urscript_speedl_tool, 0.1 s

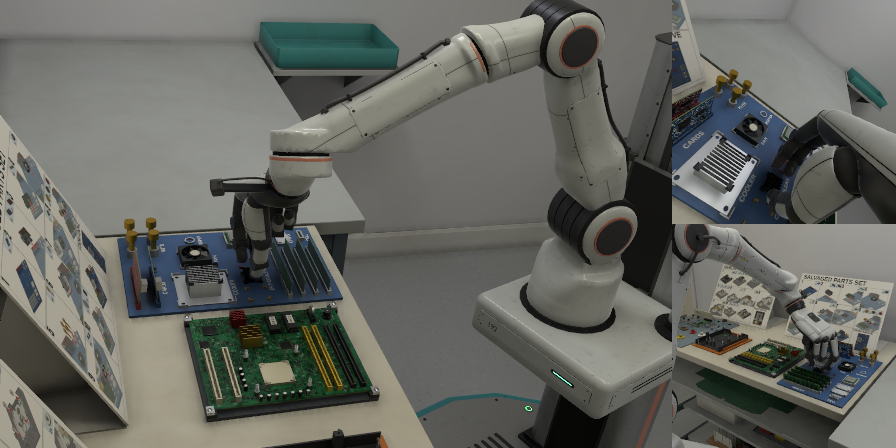R -57 749 1174, 0 100 0, -31 0 95, 30, tips 22 41 177, 34 92 178, 9 92 178, -14 58 89, -31 57 80. Base. Camera 791, 5 49 87, 99 -11 0

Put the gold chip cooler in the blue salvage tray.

speedl(in_tool([-0.001, 0.001, -0.014, 0.00, 0.00, 0.00]), a=5)
rq_move(198)
set_thumb([0.000, 0.000, 0.000])
set_index([0.000, 0.000, 0.000])
set_middle([0.000, 0.000, 0.000])
set_ring([0.000, 0.000, 0.000])
set_little([-0.003, -0.003, 0.015])
set_base([0.000, 0.000, 0.00])
